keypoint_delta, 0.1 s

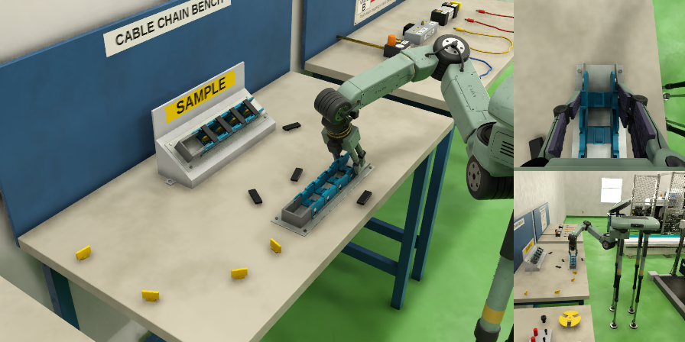R 252 886 1371, 28 88 38, 81 0 -58, 57. Base. Camera 930, 0 56 83, 100 0 0

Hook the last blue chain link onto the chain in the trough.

R500503500510501493491501506
